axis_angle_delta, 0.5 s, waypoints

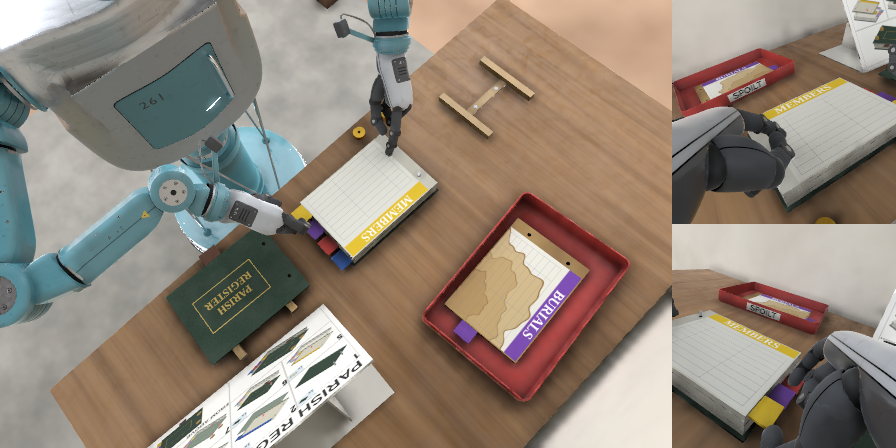R 449 40 874, -2 51 -86, 96 25 13, 29, tips 16 16 107, 16 78 108, 6 44 74. L 406 264 884, -6 -47 -88, -100 5 4, 0, tips 33 -78 94, 29 -110 121, 5 -40 64. Base. Camera 807 -22 1711, -33 12 -94, 59 80 -10

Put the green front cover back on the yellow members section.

right position: -1.6 -6.4 0.2; rotation: -0.43 -0.44 0.79 32.9; gripper: 2.9; thumb: 0.0 0.0 0.0; index: 0.0 -0.1 0.0; middle: 0.0 0.0 0.0
left position: 7.2 -12.2 -0.6; rotation: 0.05 -0.41 -0.91 31.9; thumb: 0.0 0.0 0.1; index: 0.0 0.0 0.0; middle: 0.0 0.0 0.0
base: 0.0 0.0 0.0
